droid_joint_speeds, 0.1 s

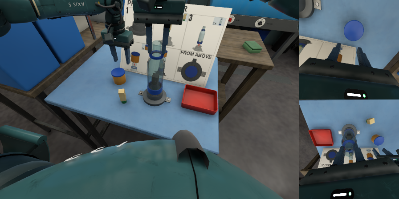R joints 107 -2 -81 70 -77 103 -113, 440 80 979, 0 0 -100, -14 99 0, 29. L joints 108 39 -113 79 -75 82 -148, 544 254 847, 0 0 -100, 8 100 0, 50. Torso joints 249. Base. Head 14 51. Camera 103 18 1170, 61 15 -78, 24 -97 0

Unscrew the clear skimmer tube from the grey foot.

[-0.08, -0.04, 0.12, -0.02, -0.11, 0.08, -2.04, 0.84, 0.00, 0.00, 0.00, 0.00, 0.00, 0.00, 0.00, 0.54, 0.000, 0.000, 0.000, 0.00, 0.00, 0.00]
